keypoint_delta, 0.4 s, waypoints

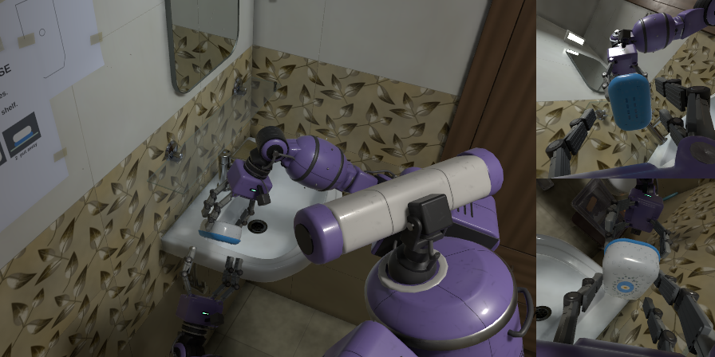R -70 949 952, -45 87 -18, -85 -48 -19, 77. L -90 996 873, 21 -62 76, 87 47 14, 104. Camera 1960, 3 64 76, 100 -5 0

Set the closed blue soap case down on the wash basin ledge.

R470553513476477602527526555 L482522452501500499501500499
